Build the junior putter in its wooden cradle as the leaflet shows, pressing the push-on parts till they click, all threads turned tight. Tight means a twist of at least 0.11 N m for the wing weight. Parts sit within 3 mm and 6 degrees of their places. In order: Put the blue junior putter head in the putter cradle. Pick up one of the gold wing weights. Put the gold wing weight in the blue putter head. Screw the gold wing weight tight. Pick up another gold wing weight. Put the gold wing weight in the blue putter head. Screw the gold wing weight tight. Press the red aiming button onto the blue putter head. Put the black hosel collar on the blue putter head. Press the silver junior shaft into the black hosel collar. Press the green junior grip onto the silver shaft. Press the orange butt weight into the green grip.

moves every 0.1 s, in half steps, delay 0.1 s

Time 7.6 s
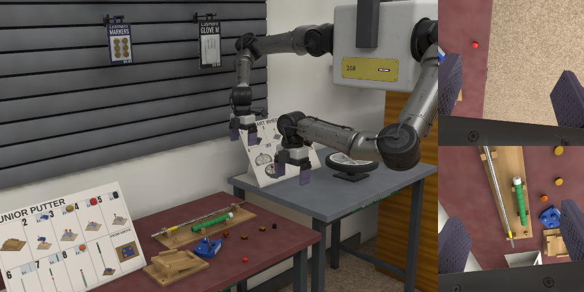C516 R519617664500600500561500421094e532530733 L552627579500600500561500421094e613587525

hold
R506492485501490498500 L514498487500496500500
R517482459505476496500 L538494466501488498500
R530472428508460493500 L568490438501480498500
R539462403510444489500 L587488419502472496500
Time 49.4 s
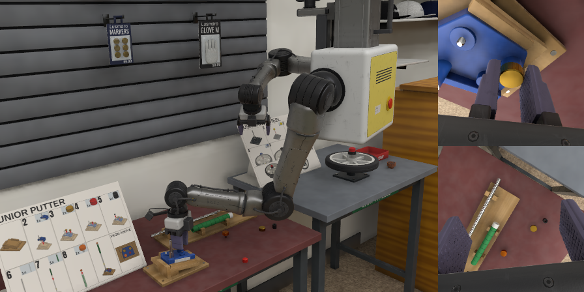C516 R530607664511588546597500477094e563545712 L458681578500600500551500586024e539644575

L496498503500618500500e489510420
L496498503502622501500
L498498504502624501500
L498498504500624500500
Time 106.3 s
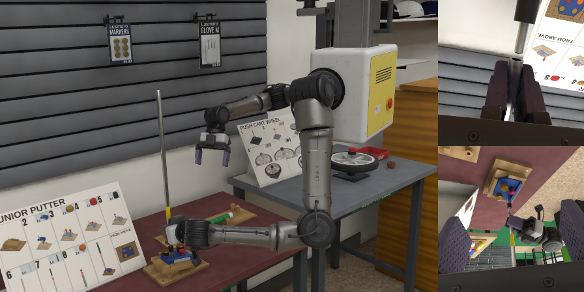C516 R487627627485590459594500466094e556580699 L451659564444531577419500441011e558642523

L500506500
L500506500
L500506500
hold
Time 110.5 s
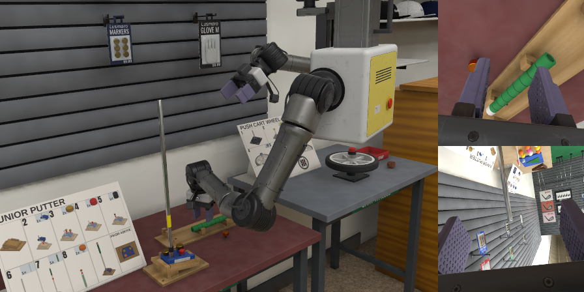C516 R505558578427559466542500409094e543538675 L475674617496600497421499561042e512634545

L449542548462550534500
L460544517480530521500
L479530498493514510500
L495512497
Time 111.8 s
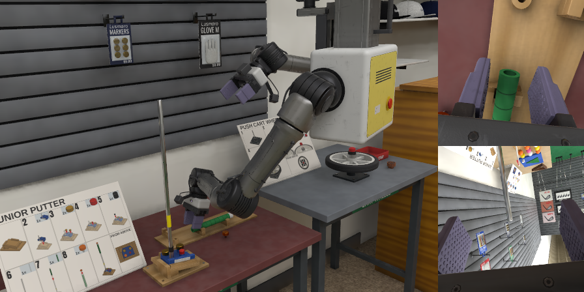C516 R505558578427559466542500409094e543538675 L466687623476595481439500579042e508631556

L500524500
hold
hold
hold
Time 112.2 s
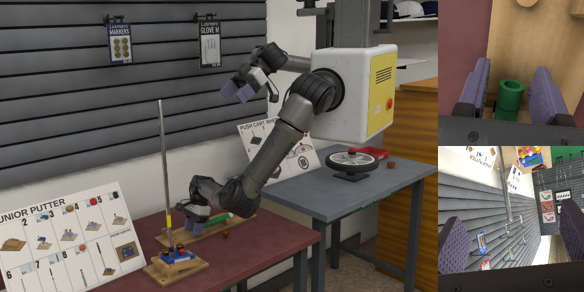C516 R505558578427559466542500409094e543538675 L466692623476595481439500579036e508632557

hold
hold
hold
L500496500
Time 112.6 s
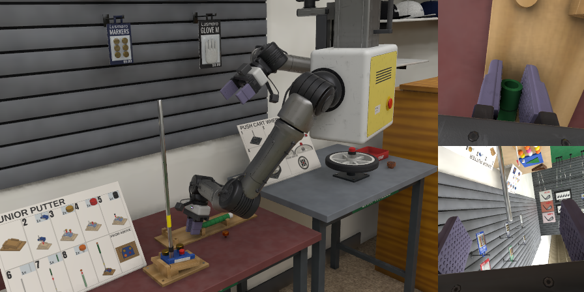C516 R505558578427559466542500409094e543538675 L466692623476595481439500579020e508632557

L500482500
L502462501
L508444506
L518432514
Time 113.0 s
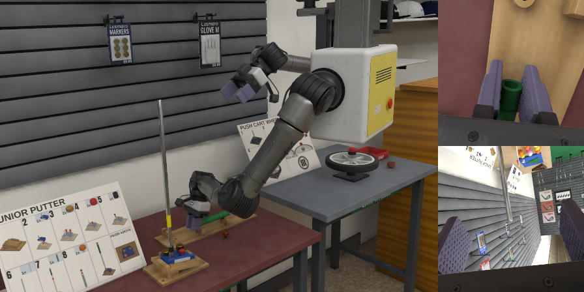C516 R505558578427559466542500409094e543538675 L467684623475595481439500579020e507631556

L527412518501500498500
L533394519502498496500
L532382516505496494500
L531376514506496492500
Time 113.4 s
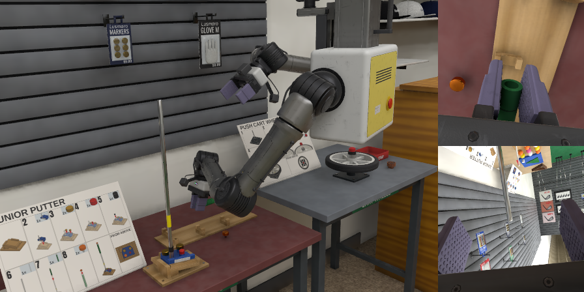C516 R505558578427559466542500409094e543538675 L473663627478596483438499579020e504629556

L529372508507494490500e432440497
L529370501508492488500e392394483
L522368489509490487500e394382475
L522370484512490481500e419394474
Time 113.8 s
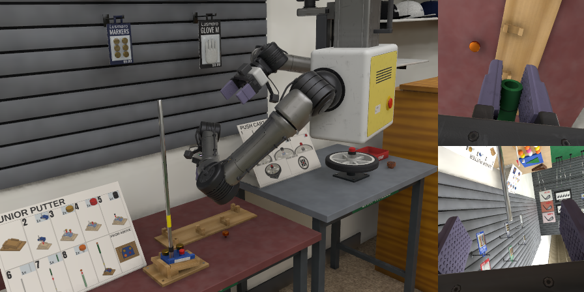C516 R505558578427559466542500409094e543538675 L479639627483598488435499576020e492618555

L523372481515488479500e437400470
L517372475517486480500e445394458
L510372467521484477500e459404449
L507374461524484476500e476430445
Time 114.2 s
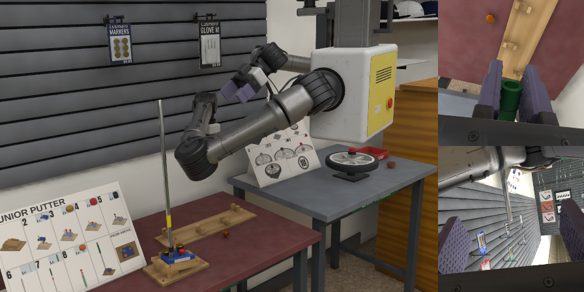C516 R505558578427559466542500409094e543538675 L483609622499600501428499569020e476591545

L505376455526482475500
L501378451529480474500
L495380444532480474500
L490384436534480473500
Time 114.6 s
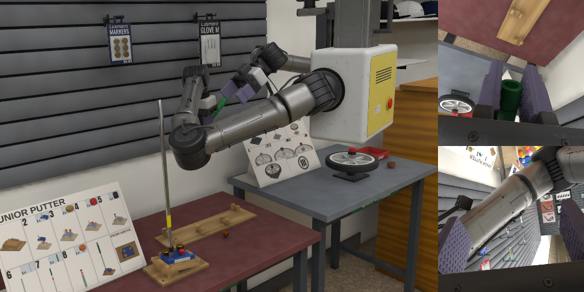C516 R505558578427559466542500409094e543538675 L483583611515596522419499559020e475581531

L484390431538478474500
L478394428541476474500
L472398423544474475500
L467408420545476478500
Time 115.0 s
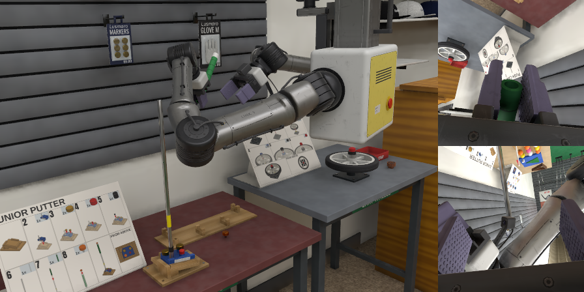C516 R505558578427559466542500409094e543538675 L479561596525582552410500544020e483572508

L469430433538480483500
L475454453528486490500e552464430
L478466464522488493500e531500466
L478468464520488492500e514544494
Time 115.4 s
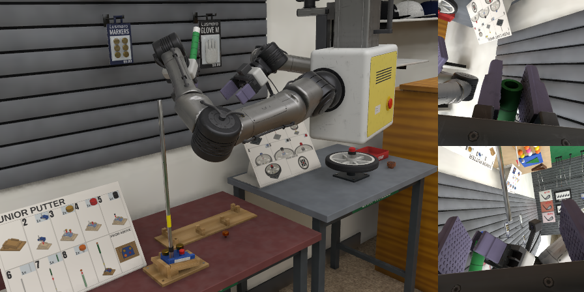C516 R505558578427559466542500409094e543538675 L474549584524566571405499533020e494566492

L470468453527486491500e505582516
L452464432539482491500e510608525
L436478422542478488500
L429504432539480491500
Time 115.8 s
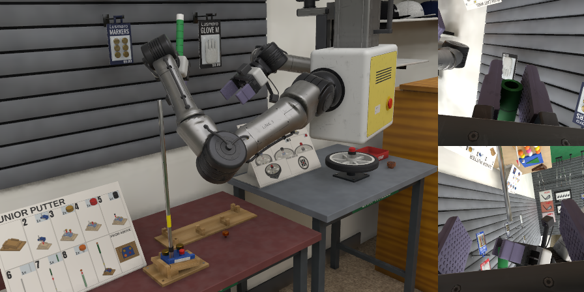C516 R505558578427559466542500409094e543538675 L464542571518544588402500520020e496585496

L435526455528486494500
L452536480515492497500
L471532496
L486518502502498501500
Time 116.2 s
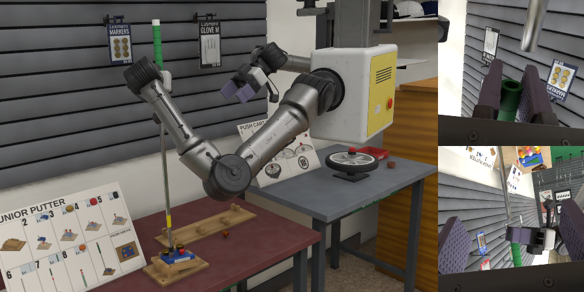C516 R505558578427559466542500409094e543538675 L454548565513531594401500513020e498595500

hold
hold
hold
hold
L501508503500500500496
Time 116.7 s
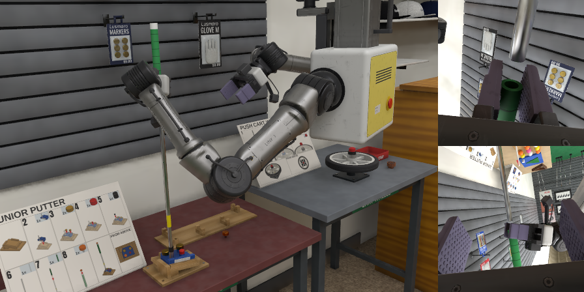C516 R505558578427559466542500409094e543538675 L453549565512530595401500513020e498596501

L501518503500500500509
L499522502
L500522500
L500516500
